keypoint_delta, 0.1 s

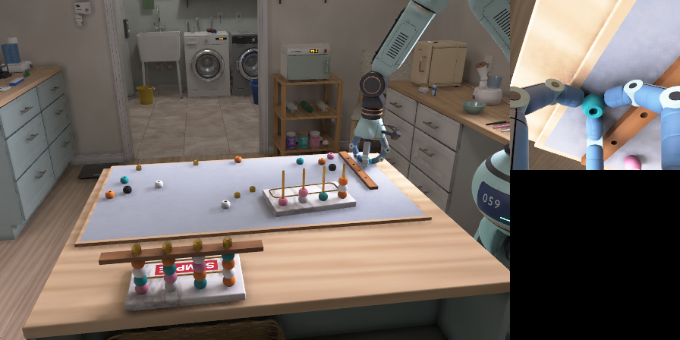R 340 505 1266, 0 100 1, -99 0 -15, 23, tips 0 -21 132, 17 9 133, -17 10 133. Base. Camera 516, 0 38 92, 100 1 0

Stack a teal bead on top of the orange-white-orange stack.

R500500500492500499508500501t500504500i496498500m504498500 B500500500
